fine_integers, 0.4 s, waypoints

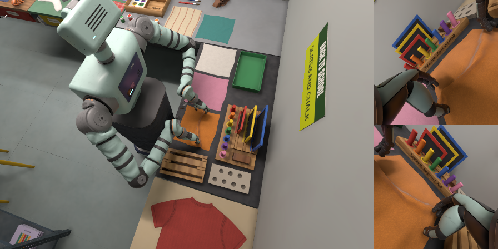R 376 -103 36, 0 0 -100, 100 -3 0, 35, tips 12 16 105, 18 63 106, 3 63 105. L 378 92 35, 0 0 -100, -100 2 0, 46, tips 12 -10 105, 18 -68 105, 3 -69 105. Base. Camera 486 -371 1049, -16 32 -93, 96 28 -6
37628,-10304,3597,22497,21910,27,3523,1212,1550,10474,1795,6336,10555,306,6331,10544,37850,9186,3527,21981,-22434,-86,4579,1234,-1041,10450,1800,-6849,10513,334,-6912,10523,0,0,0

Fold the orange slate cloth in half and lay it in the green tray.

37836,-10327,4278,22500,21914,22,4769,1273,943,10474,1797,6863,10557,303,6863,10548,37905,9143,4116,21979,-22434,-87,5996,1227,-363,10453,1802,-7532,10518,332,-7526,10524,1,-10,-1
